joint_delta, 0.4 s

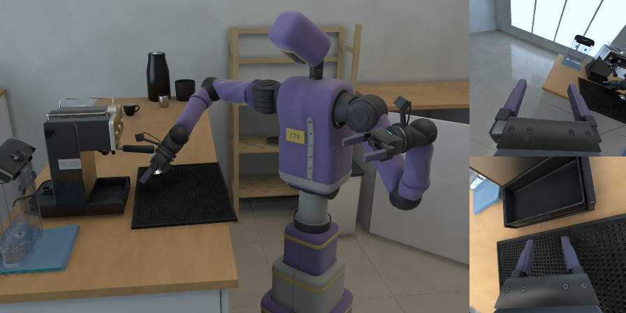R joints 84 97 -113 109 -152 31 106, 336 -426 58, 67 -25 -70, -65 -66 -38, 44. L joints 2 29 61 143 -84 83 -5, 276 249 293, 86 -49 -11, -48 -87 14, 68. Torso joints 427. Camera 1179 636 635, -72 -59 -35, -63 78 -1

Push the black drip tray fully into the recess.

R533632523685520654389506 L497493496499496499492500 T503
